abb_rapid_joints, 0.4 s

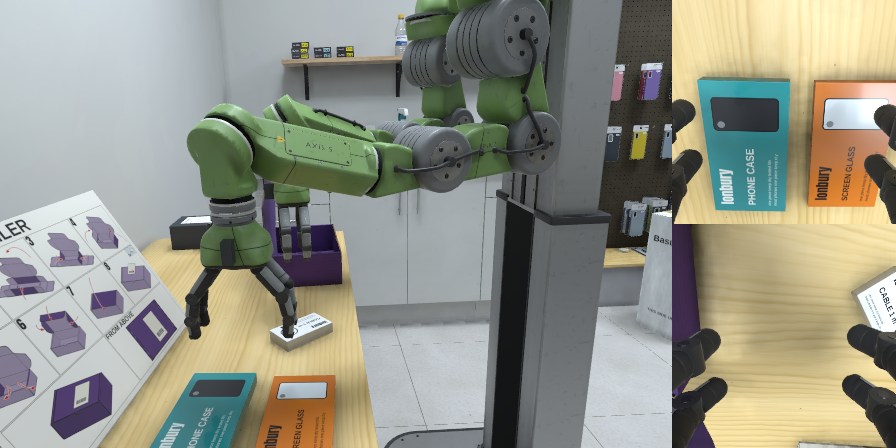R joints -35 -20 91 38 55 -136 -10, 418 62 123, -1 7 -100, -14 99 7, 79, tips 18 -47 147, 18 48 147, -18 48 147, -18 -48 146. L joints 21 -19 93 31 49 -133 23, 474 349 108, 0 0 -100, -100 8 0, 112, tips 18 64 147, 18 -64 147, -18 -64 147, -18 65 146. Torso joints 722. Base. Camera 353 932 404, -2 -97 -26, -100 3 -4
T_ROB_R: MoveAbsJ [-35.5,-19.6,90.6,38.0,54.8,-136.0,-10.4], vmax, fine, tool0;
T_ROB_R: g_MoveTo 79.1;
T_ROB_R: Set_thumb [18.0,-47.3,146.7];
T_ROB_R: Set_index [18.4,47.8,146.6];
T_ROB_R: Set_middle [-18.4,47.8,146.6];
T_ROB_R: Set_ring [-18.4,-47.7,146.5];
T_ROB_L: MoveAbsJ [21.0,-19.1,92.8,31.3,49.0,-132.7,23.2], vmax, fine, tool0;
T_ROB_L: g_MoveTo 112.2;
T_ROB_L: Set_thumb [18.4,64.3,146.8];
T_ROB_L: Set_index [18.4,-63.9,147.0];
T_ROB_L: Set_middle [-18.4,-64.3,147.2];
T_ROB_L: Set_ring [-18.4,64.5,146.4];
Set_torso [722.2];
Set_base [0.0,0.0,0.0];

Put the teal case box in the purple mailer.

T_ROB_R: MoveAbsJ [-35.5,-19.6,90.6,37.9,54.8,-136.1,-10.4], vmax, fine, tool0;
T_ROB_R: g_MoveTo 79.6;
T_ROB_R: Set_thumb [18.0,-47.5,146.7];
T_ROB_R: Set_index [18.4,47.6,146.5];
T_ROB_R: Set_middle [-18.4,47.5,146.4];
T_ROB_R: Set_ring [-18.4,-47.5,146.3];
T_ROB_L: MoveAbsJ [25.5,-1.8,74.9,26.7,43.4,-123.9,13.1], vmax, fine, tool0;
T_ROB_L: g_MoveTo 112.4;
T_ROB_L: Set_thumb [18.4,64.2,146.9];
T_ROB_L: Set_index [18.4,-64.3,147.0];
T_ROB_L: Set_middle [-18.4,-64.6,147.1];
T_ROB_L: Set_ring [-18.4,64.5,147.1];
